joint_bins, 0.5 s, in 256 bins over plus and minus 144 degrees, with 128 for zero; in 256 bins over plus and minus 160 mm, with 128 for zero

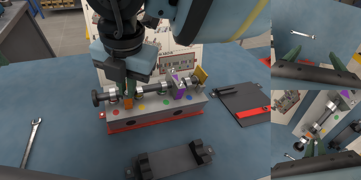R joints 139 5 -85 98 -73 93 -70, 401 56 988, 0 0 -100, -27 -96 0, 12. L joints 144 72 -79 125 116 -112 -11, 362 336 1038, -1 1 -100, 94 35 -1, 96. Torso joints 337. Base. Head 8 51. Camera 212 10 1231, 62 8 -78, 13 -99 0

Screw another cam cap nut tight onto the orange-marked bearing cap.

132 128 124 128 131 124 180 0 128 128 128 128 128 128 128 222 128 128 128 128 128 128
